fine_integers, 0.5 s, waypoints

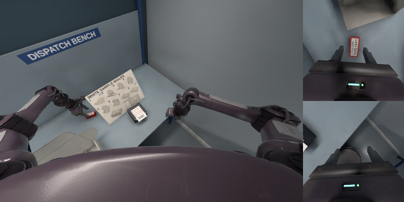R 409 -167 131, 21 0 -98, -2 -100 0, 87. L 488 494 67, 7 -20 -98, -94 -35 0, 62. Base. Camera 125 0 791, 53 -2 -85, -3 -100 0
40926,-16665,13058,31210,-349,3339,8669,48757,49376,6734,24672,-17199,2582,6169,0,0,0

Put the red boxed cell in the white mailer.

40996,-16671,13030,31215,-352,3351,8669,48491,48983,1873,24640,-17307,2582,2769,2,-3,-2
